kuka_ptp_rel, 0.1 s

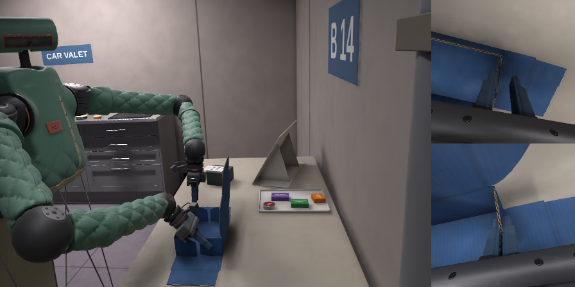R joints 65 44 -101 119 13 -72 -86, 708 -124 849, 70 1 -71, 2 -100 0, 2. L joints 76 46 -99 119 77 -77 -104, 613 130 909, -7 -5 -100, -3 100 -5, 22. Torso joints 780. Base. Camera 937 -1211 1497, -16 95 -25, 99 15 -7

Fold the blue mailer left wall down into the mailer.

R: PTP_REL {A1 -0.06, A2 0.09, A3 0.05, A4 -0.01, A5 0.02, A6 0.23, A7 0.08}
R: GRIP(0.3)
L: PTP_REL {A1 -0.92, A2 3.03, A3 0.88, A4 0.28, A5 -1.15, A6 3.40, A7 -1.69}
L: GRIP(9.0)
